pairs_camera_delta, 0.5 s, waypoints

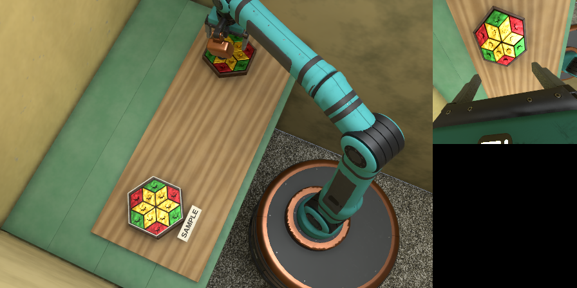R 32 -335 1418, -1 34 94, 93 36 -11, 110. Camera 1403, 2 -34 -94

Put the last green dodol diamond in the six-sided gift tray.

done
